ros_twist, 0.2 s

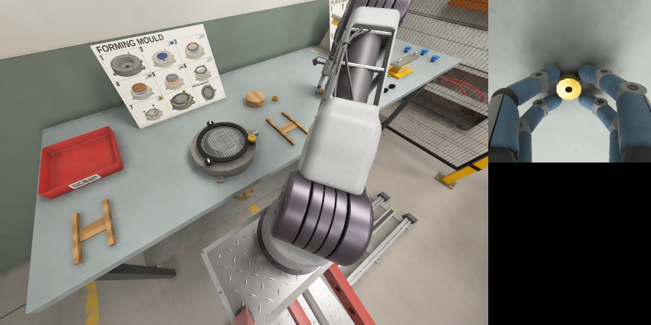R 724 -613 18, 0 0 -100, 50 -86 0, 21, tips 19 -18 147, 18 19 147, -18 19 146, -18 -19 147. Base. Camera 283 151 490, 48 -31 -82, -54 -84 0

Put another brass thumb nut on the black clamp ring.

twist: {linear: {x: 0.000, y: 0.000, z: 0.000}, angular: {x: 0.00, y: 0.00, z: 0.07}}
gripper: {position: 0.017}
thumb: {thumb_x: 0.000, thumb_y: 0.021, thumb_z: 0.001}
index: {index_x: 0.000, index_y: -0.017, index_z: 0.000}
middle: {middle_x: 0.000, middle_y: -0.014, middle_z: 0.000}
ring: {ring_x: 0.000, ring_y: 0.017, ring_z: 0.000}
cmd_vel: {linear: {x: 0.000, y: 0.000}, angular: {z: 0.00}}
